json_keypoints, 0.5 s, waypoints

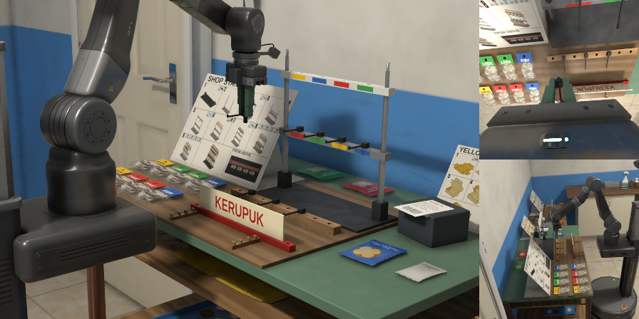R 556 62 250, 0 0 -100, 1 -100 0, 14. Base. Camera -607 -1383 617, 60 76 -26, 78 -62 1
{"arm": {"points": [555.8, 62.2, 369.9, 556.0, 79.4, 250.0, 556.4, 45.4, 249.9]}, "base": [0.0, 0.0, 0.000]}

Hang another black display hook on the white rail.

{"arm": {"points": [597.8, 39.7, 463.6, 597.9, 50.0, 343.6, 598.1, 29.7, 343.6]}, "base": [0.0, 0.1, 0.000]}
